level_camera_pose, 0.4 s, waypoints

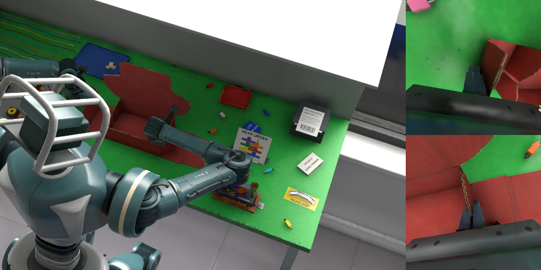R -70 1493 1076, 18 86 47, 94 0 -35, 2. L -359 1479 1172, 22 97 -6, 91 -23 -35, 0. Base. Camera 1511, 3 81 59, 100 -3 0
R482873519518586547594500465002 L410870543522597494591477465000 B500500500

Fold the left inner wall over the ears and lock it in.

R483876519518586548594500465000 L418857540512598515593494463016
